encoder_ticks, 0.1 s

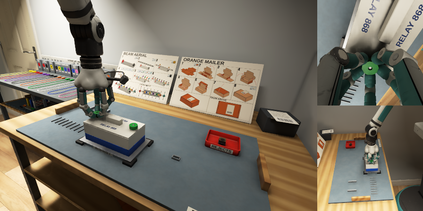R joints -6 37 107 0 36 -131, 574 54 108, 0 0 -100, -73 68 0, 19, tips 0 -19 146, 17 -6 146, 11 14 146, -10 14 146, -16 -5 146. Torso joints 796. Base. Camera 166 -254 338, 90 21 -38, 25 -97 5
1981,2467,3262,2050,2462,553,19,0,-19,146,17,-6,146,11,14,146,-10,14,146,-16,-5,146,796,0,0,2048

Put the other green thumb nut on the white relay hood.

1980,2468,3261,2049,2461,856,4,0,-7,139,-1,0,136,2,-3,135,-3,-1,137,0,1,136,796,0,0,2048
